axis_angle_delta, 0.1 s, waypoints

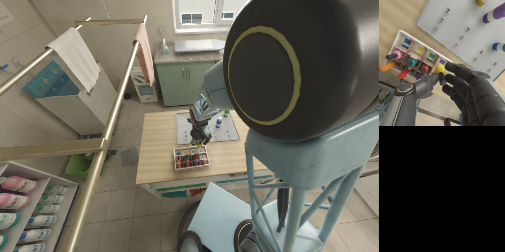R 389 391 172, 11 -3 -99, 93 -36 11, 12, tips 0 -19 176, 30 16 178, 0 17 179, -30 12 178. Base. Head 31 53. Camera 3 241 875, 51 31 -80, 51 -86 0

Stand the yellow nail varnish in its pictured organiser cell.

position: -2.8 -4.5 -2.9; rotation: -0.39 0.91 -0.14 1.1; gripper: 0.0; thumb: 0.0 0.3 -0.1; index: 0.0 0.0 0.0; middle: 0.0 -0.5 -0.1; ring: 0.0 0.0 0.0
base: 0.0 0.0 0.0
head: -0.2 0.0
